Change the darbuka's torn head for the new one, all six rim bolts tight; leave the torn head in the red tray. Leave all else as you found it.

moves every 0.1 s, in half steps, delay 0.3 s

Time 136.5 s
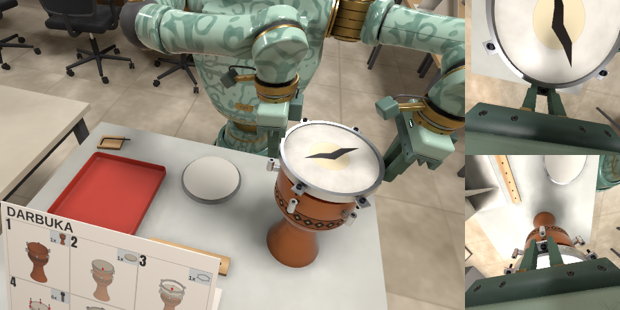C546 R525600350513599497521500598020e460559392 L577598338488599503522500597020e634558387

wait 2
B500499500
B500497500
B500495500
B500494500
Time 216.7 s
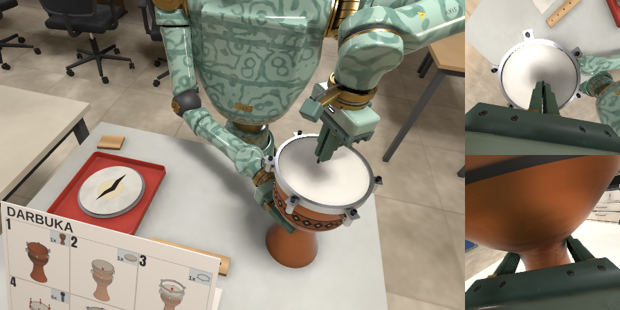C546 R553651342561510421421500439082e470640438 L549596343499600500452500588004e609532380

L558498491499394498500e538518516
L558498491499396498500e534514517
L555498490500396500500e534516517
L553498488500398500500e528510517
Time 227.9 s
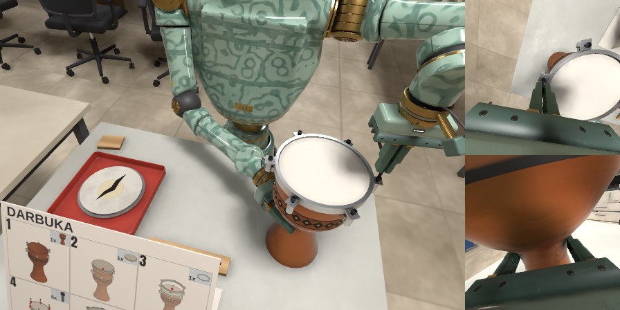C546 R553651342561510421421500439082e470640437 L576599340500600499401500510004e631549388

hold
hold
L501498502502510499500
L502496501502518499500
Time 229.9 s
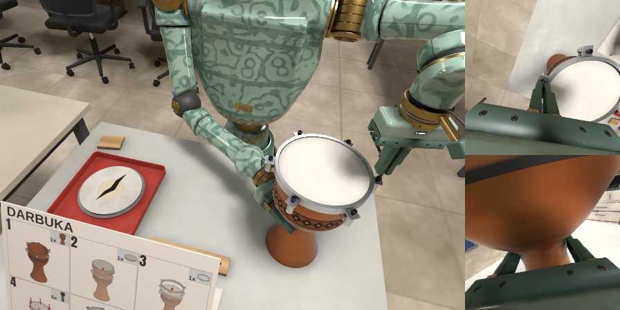C546 R553651342561510421421500439082e470640437 L576599339500600500400500500004e630548387

L500506500500498500500
hold
hold
L501498502500480500500
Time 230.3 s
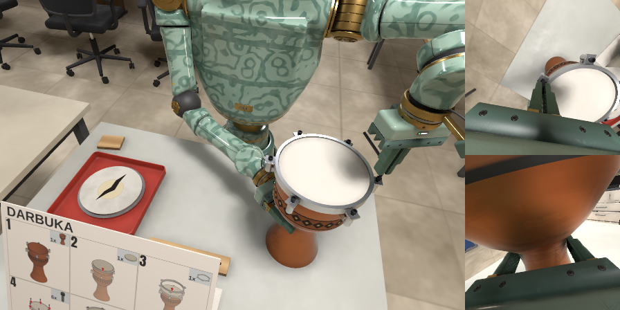C546 R553651342561510421421500439082e470640437 L576599339500600500401500484004e630547388

L499496502500464500500
L499500502499472498500
L499504502
L500506500
L501504502
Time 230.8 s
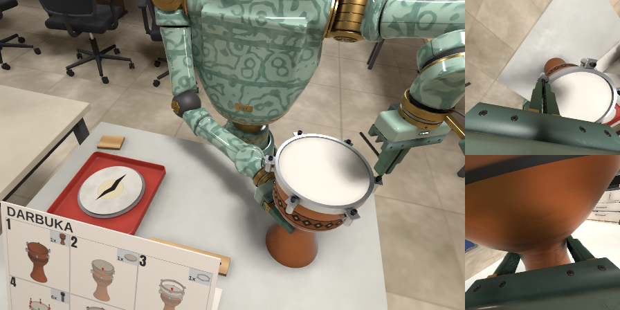C546 R553651342561510421421500439082e470640437 L576599339499600500404499471004e630546388

L501504502
hold
L501504502502498501500
L501498502502482501500
L500496500500466500500
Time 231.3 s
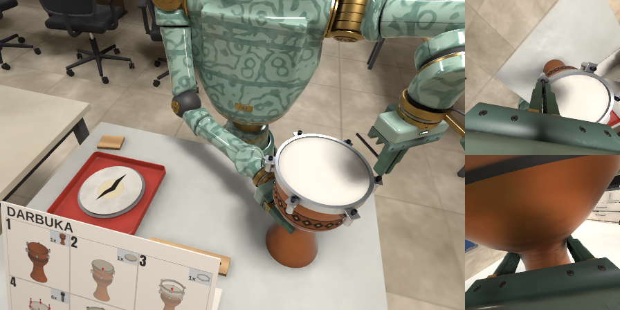C546 R553651342561510421421500439082e470640437 L576599339500600499406500467004e630546388

L500500500499472498500
L499504502
hold
L501504502
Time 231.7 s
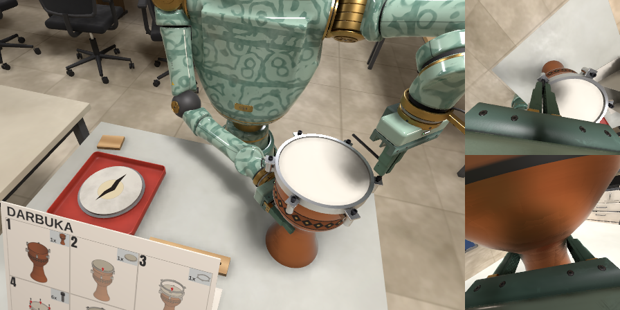C546 R553651342561510421421500439082e470640437 L576599339500600500412500453004e630545388

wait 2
L500498500501482502500
L500496500501466502500
L500498500500472500500
L498504501
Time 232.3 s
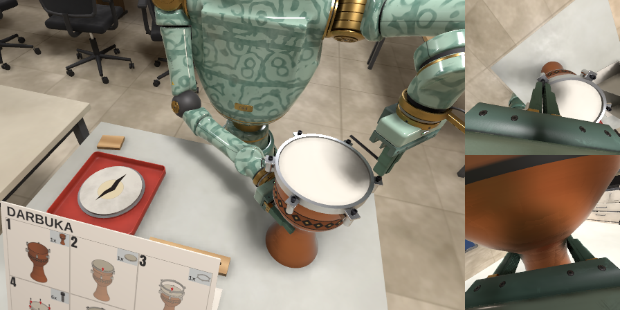C546 R553651342561510421421500439082e470640437 L576599339500600499413500451004e629545388

L498506501
hold
hold
L501500502500500500540
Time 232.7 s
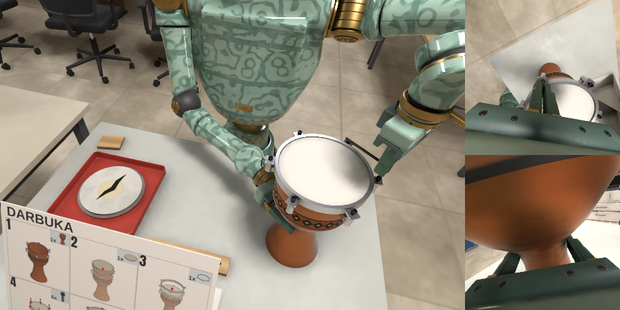C546 R553651342561510421421500439082e470640437 L575599339500600500422500437004e629544388

L501500502500500500540
L500500500500500500540
L500498500500500500536
hold
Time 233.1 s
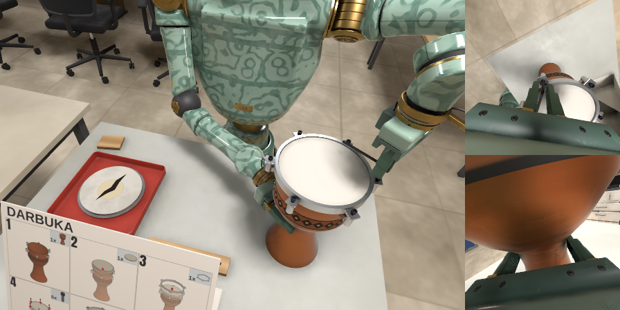C546 R553651342561510421421500439082e470640437 L575600339500600500422500437031e629544388

hold
L496500507
L474502537500498500500
L456502570
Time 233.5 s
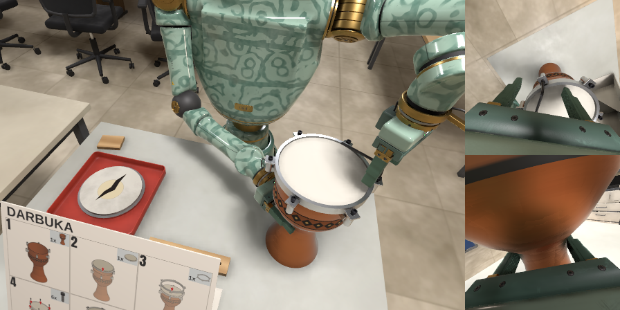C546 R553651342561510421421500439082e470640437 L575600339500600500422500437080e629544388

L472502575500496500500
L504500563
L525500549502496501500
L530500539
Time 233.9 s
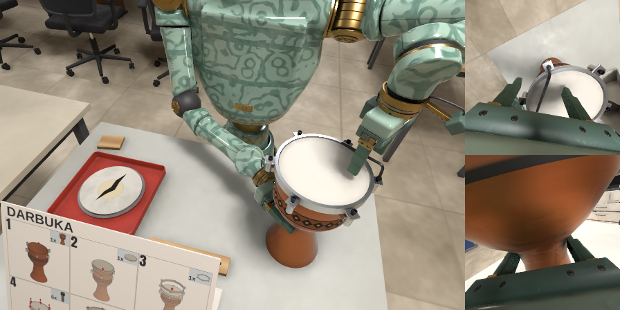C546 R553651342561510421421500439082e470640437 L570600348500600499423500436080e629543389

L534500531502496499500
L545500526500496500500
L563500515500496500500
L579500497
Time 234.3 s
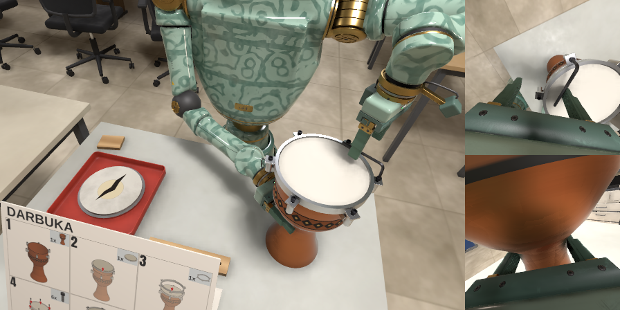C546 R553651342561510421421500439082e470640437 L575601357500600500425500434080e636545395

L583498463502496499500
L573500430
L537500401499496498500
L496500389
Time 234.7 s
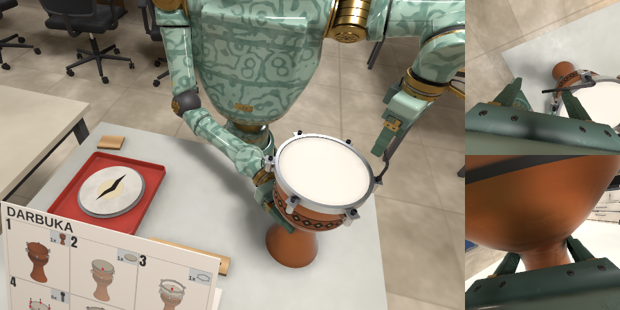C546 R553651342561510421421500439082e470640437 L588601359499600500426499432080e644551403

R500498500 L452500404499496496500
L421500432498496499500
L394498480498496499500
L385498528498496501500
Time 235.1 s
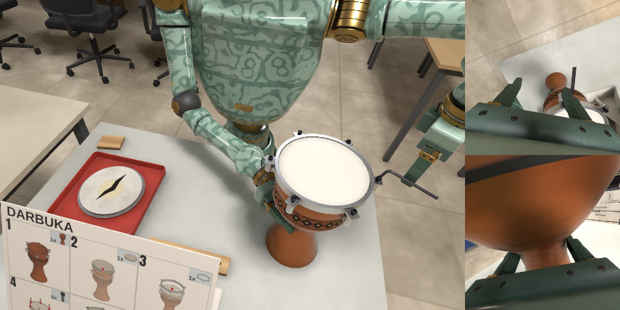C546 R553651342561510421421500439082e470640437 L593601339499600501428500430080e640550398

L413498585
L459498621498498501500
L522498621498496501500
L571500596501496502500
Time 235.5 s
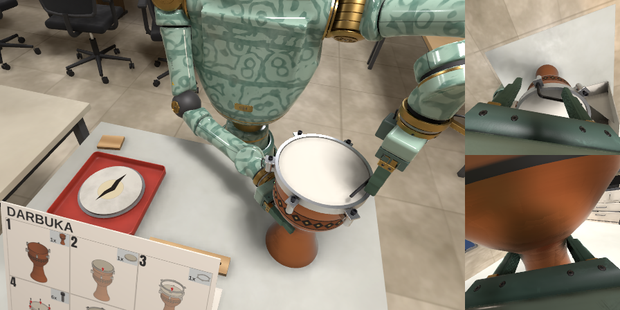C546 R553651342561510421421500439082e470640437 L573601338501600501430501428080e627544386

L601500545
L609500494
L590500446
L560502413
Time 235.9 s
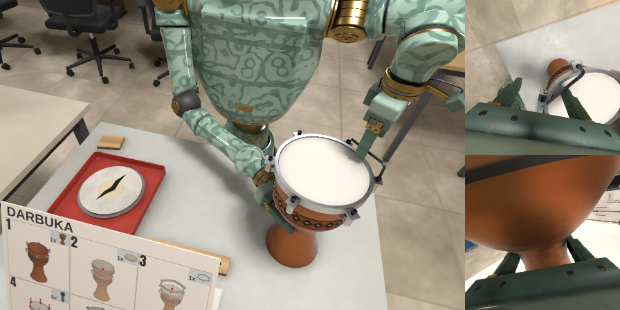C546 R553651342561510421421500439082e470640437 L579601360500600499432499427080e638546397

L515500395
L473500395
L430498419
L401500455
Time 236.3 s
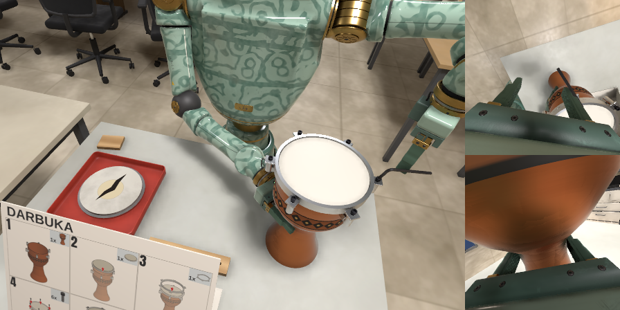C546 R553651342561511421421500439082e470640437 L595601344499600501432500427080e641551399

L388498511
L398500562
L445498608
L501498629
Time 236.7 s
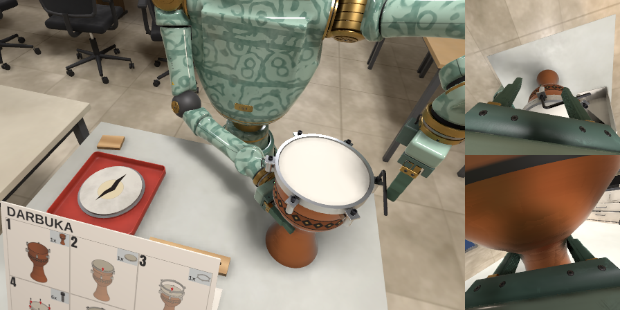C546 R553651342561510421421500439082e470640437 L580601334500600501432501427080e630546388

L557498608
L590500565
L603500509
L599500462
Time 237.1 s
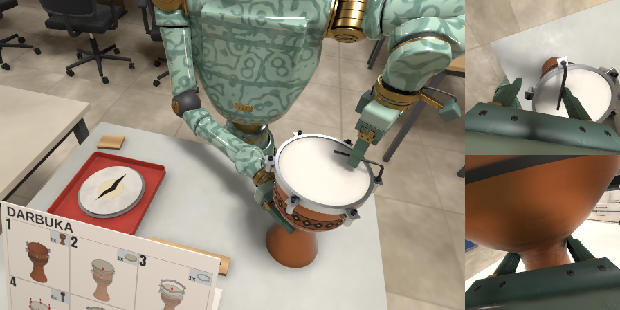C546 R553651342561510421421500439082e470640437 L573601355500600499432499427080e632543392

L573500422
L537502399
L487500395
L447500407
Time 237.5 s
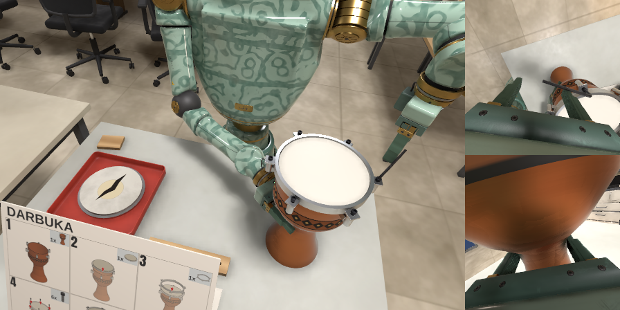C546 R553651342561511421421500439082e470640437 L593601354499600500432499427080e645553404

L410498444
L387498486
L392498545
L419500591
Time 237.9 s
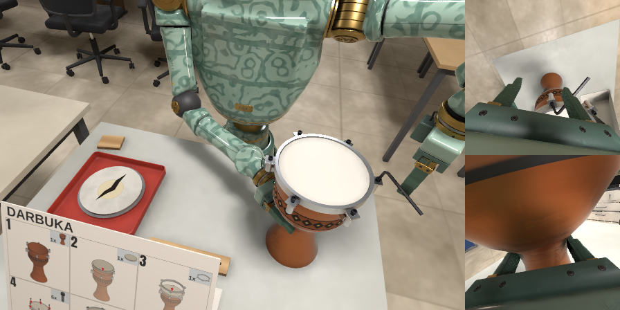C546 R553651342561511421421500439082e470640437 L588601335500600501432501427080e635548393

L479498619
L538498618
L584498584
L607500535
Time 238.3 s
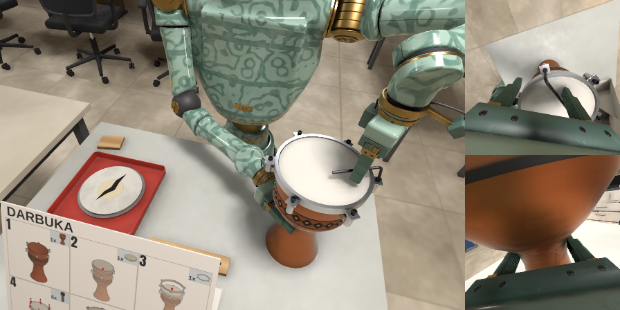C546 R553651342561510421421500439082e470640437 L569601346501600500432500427080e627543387

L602500480
L586500439
L547500405
L504502388
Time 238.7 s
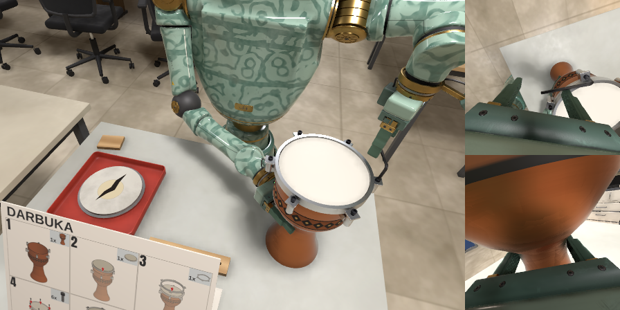C546 R553651342561510421421500439082e470640437 L587601359499600499432499427080e643550402

L459500399
L426500426
L398498474
L386498517
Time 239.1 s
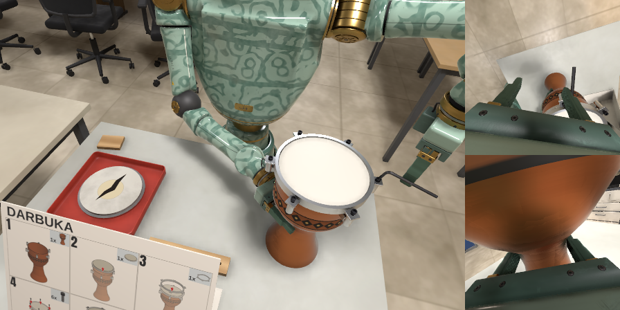C546 R553651342561511421421500439082e470640437 L593602340499600501432500427080e640550398

L410498561
L446498583
L487498583
L512496567
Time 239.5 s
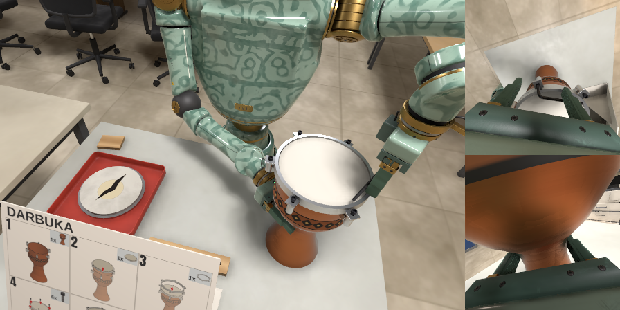C546 R553651342561510421421500439082e470640437 L573602337500600500432501427080e627544386

L526494544
L525494526
L519494509
L511494495
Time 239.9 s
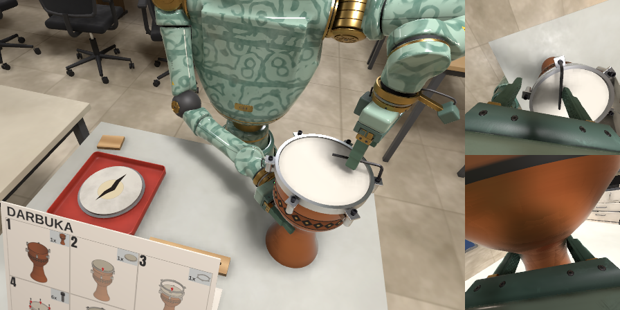C546 R553651342561510421421500439082e470640437 L572601353500600499432499427080e633543392

L500494479
L493498464499500498500
L497504442490500488500
L504508430481500479500
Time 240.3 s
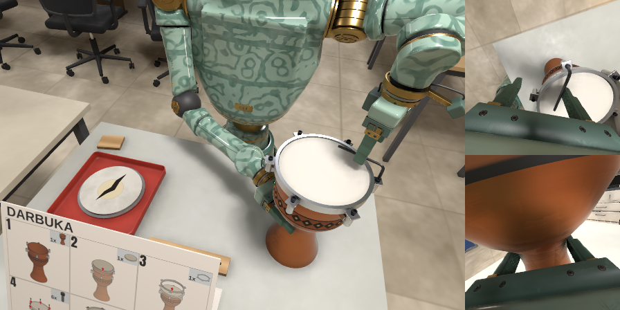C546 R553651342561510421421500439082e470640437 L574600353500600500432500427080e635544394

L503506449483500484500
L502502480492500494500
hold
hold
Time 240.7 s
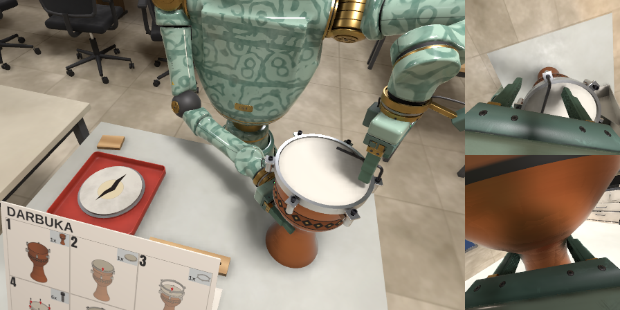C546 R553651342561510421421500439082e470640437 L574601341509599492432501427080e628542388

L498498501500500500460
L498498501500500500460
L500498500500500500460
L501500502498500501460
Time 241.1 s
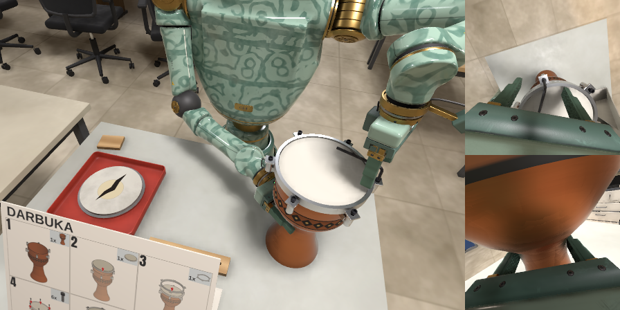C546 R553651342561510421421500439082e470640437 L574601340510599491432500427080e627542388

hold
hold
L501500502502506499500
L503500503507532504500
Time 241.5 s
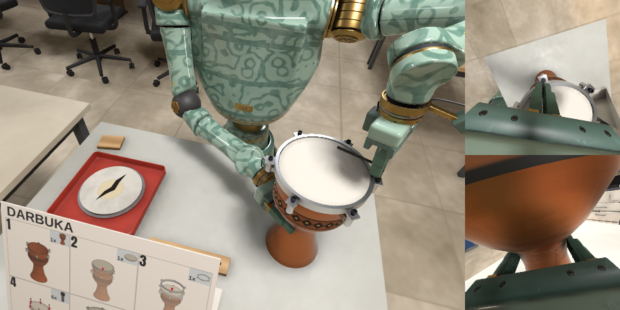C546 R553651342561510421421500439082e470640437 L574601340510599490432499427004e627542388

L506498505513562509500
L509498503516578510500
L509498503517582507500
L509500502511584503500
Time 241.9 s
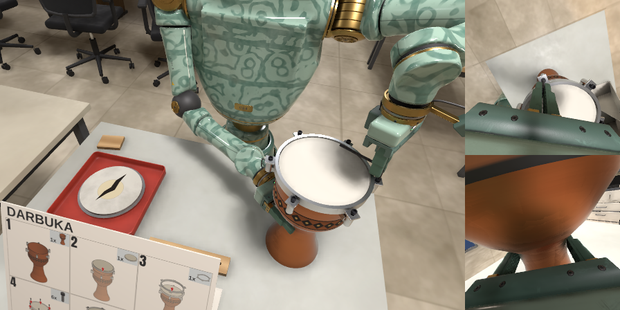C546 R553651342561510421421500439082e470640437 L575601340507599492422500438004e628543388

L507500502504580501500
L505500503500552500500
hold
L502500501
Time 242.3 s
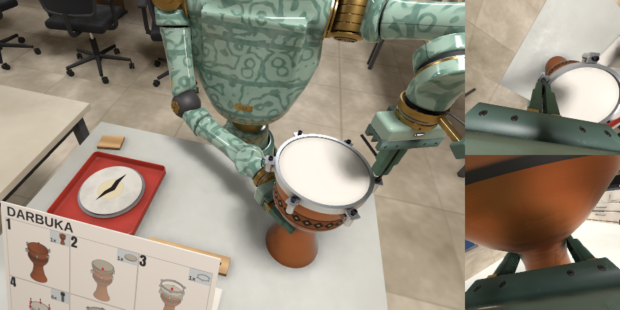C546 R553651342561511421421500439082e470640437 L576601340500600500400500491005e631548388

hold
L502500501500500500500
L501500502500488500500
L498498501500474500500
L498492501502474499500
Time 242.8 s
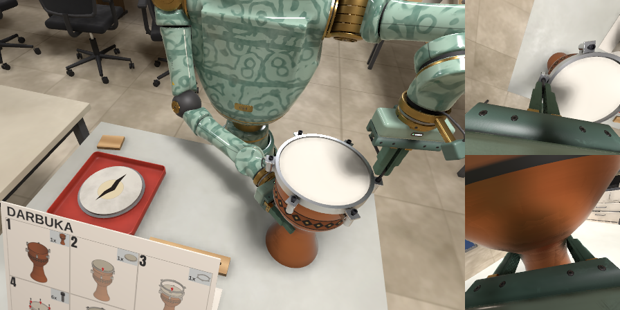C546 R553651342561511421421500439082e470640437 L576601340500600499400500506005e631550388

L498486501500484500500
L498488501499492498500
hold
hold
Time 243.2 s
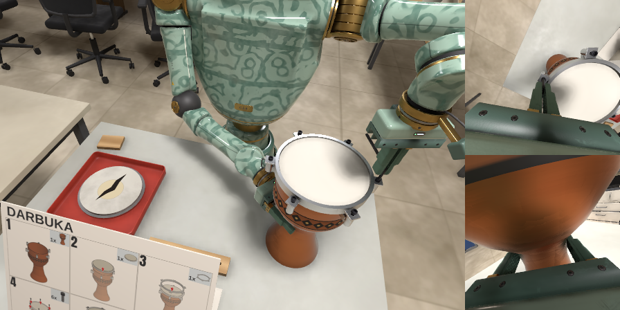C546 R553651342561510421421500439082e470640437 L576600340499600500400499492004e631549388

hold
L497488503500516500500
L492478509500536500500
L475480522501560502500
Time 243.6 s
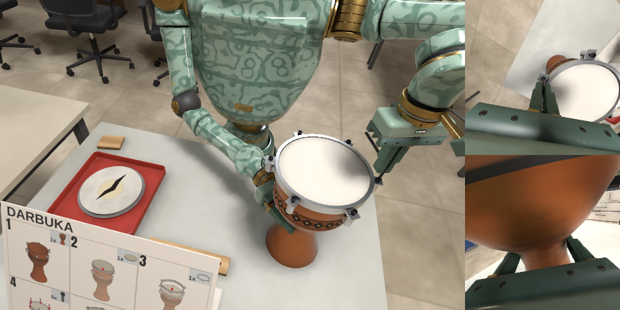C546 R553651342561510421421500439082e470640437 L576599340500600500401500489004e630548388

L459490537501578502500
L451496546500590500500
L447498547500596500500
L447498547501596502500
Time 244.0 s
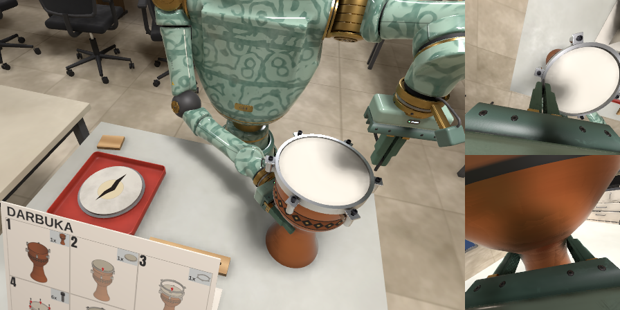C546 R553651342561510421421500439082e470640437 L573596343500600500402500521004e630548387

L447498547502596501500
L448498549502596499500
L446498550500596500500
L447498547501596502500
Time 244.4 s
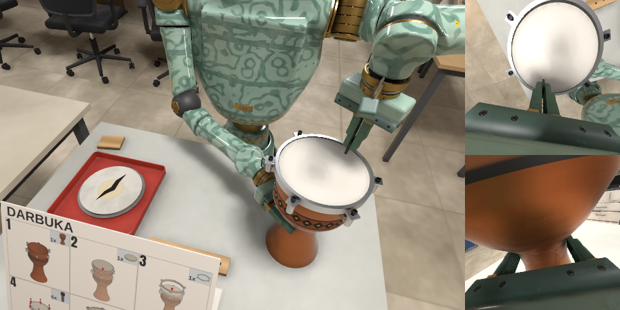C546 R553651342561510421421500439082e470640437 L562596353500600500437500578004e627549384

L449498547501594502500
L458502540501582502500
L466506531500568500500
L480512518502548499500
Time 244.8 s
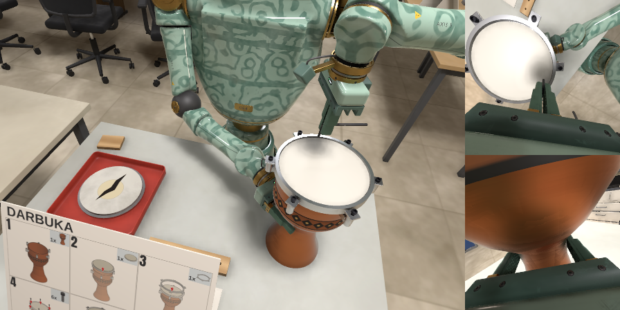C546 R553651342561510421421500439082e470640437 L551595362500600500502500600004e621551380

L492514509500530500500
L499510502501514502500
hold
hold
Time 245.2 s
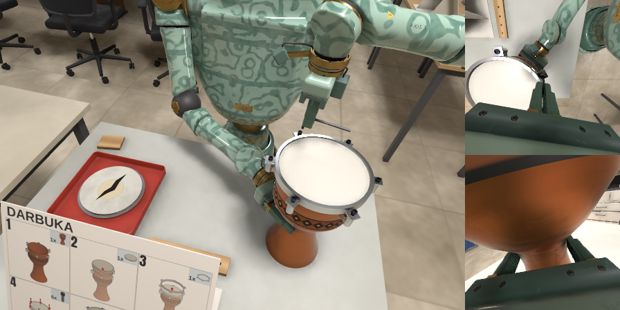C546 R553651342561510421421500439082e470640437 L545597368500600500545499589004e616553375

hold
L498500499
L495502497
L498504499
L500506500
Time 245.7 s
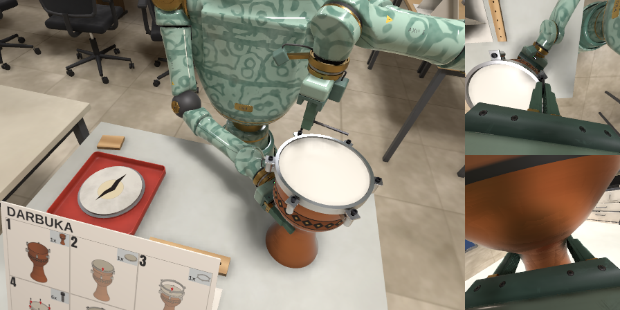C546 R553651342561510421421500439082e470640437 L545598368500600501549500587004e616555375

L501506502
hold
L501502502
hold
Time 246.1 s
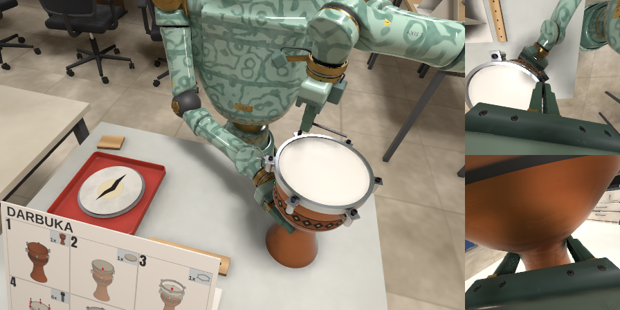C546 R553651342561510421421500439082e470640437 L544599367500600501548500588004e616556375

hold
hold
L500498500499500498540
L500498500499500498540
L499500502500500500540
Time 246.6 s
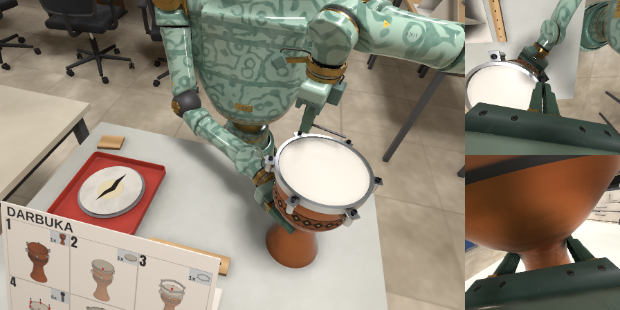C546 R553651342561510421421500439082e470640437 L544600368500600500548500588004e616556375

L499500502500500500540
hold
hold
L516500489
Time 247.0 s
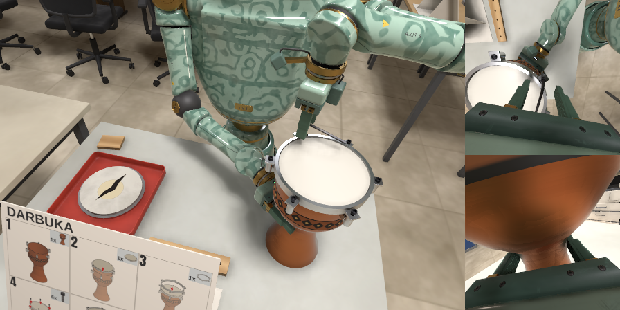C546 R553651342561510421421500439082e470640437 L544600368500600500548500588063e615556374

L543502468
L550504452
L531502445
L507500448500498500500
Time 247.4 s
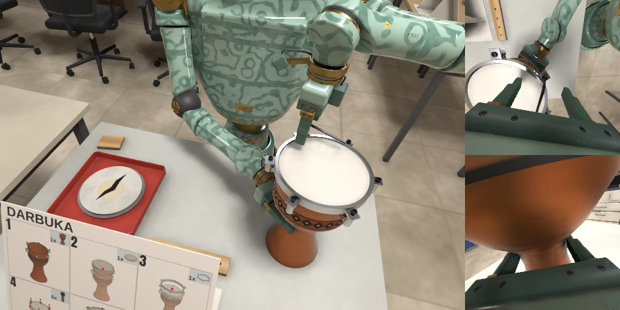C546 R553651342561510421421500439082e470640437 L546600366500600500548500588080e616556375

L494500452
L487500456
L477500457
L456500457498498499500
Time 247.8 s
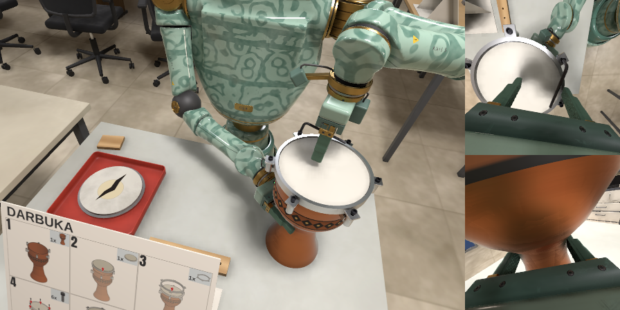C546 R553651342561510421421500439082e470640437 L552601355500600501548499588080e620559377

L431500458
L407498484498498501500
L390498525
L406498568
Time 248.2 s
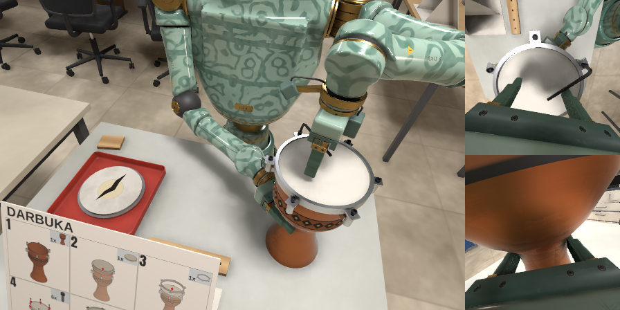C546 R553651342561510421421500439082e470640437 L545601345501600501547499588080e613559372

L444498607498498501500
L497498616
L541498601
L575500567
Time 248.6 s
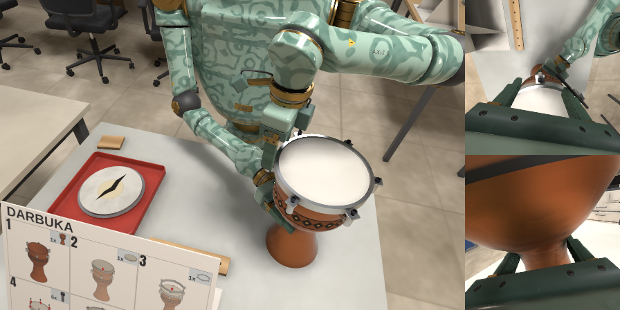C546 R553651342561510421421500439082e470640437 L526601352501600500546499589080e596557367

L602500532502498501500
L607498487
L596498438502498499500
L556500402
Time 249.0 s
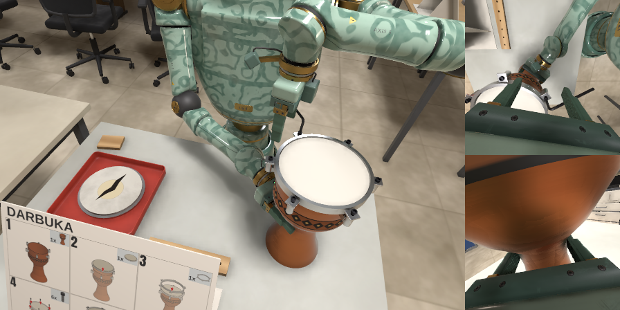C546 R553651342561510421421500439082e470640437 L535601370500600499546501589080e604553370

L504500382
L446500397
L399500434e393504451
L383500491e399498462
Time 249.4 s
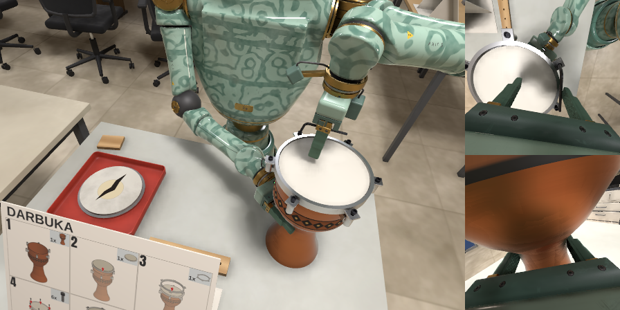C546 R553651342561511421421500439082e470640437 L550601355499600501545500590080e620557377

L392498549e418488477
L431498590e458482492
L480498613e501482504
L530500606
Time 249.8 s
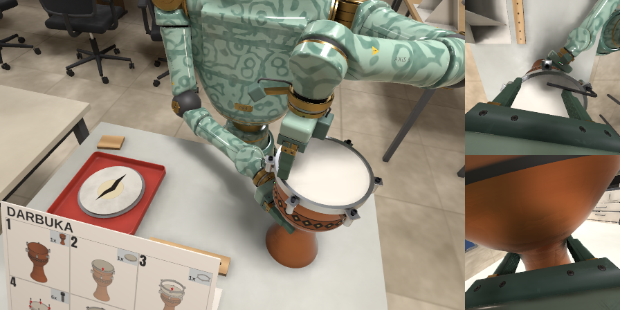C546 R553651342561510421421500439082e470640438 L531601346500600501545499590080e601557368

L567498584
L593498545
L607498503
L597500454
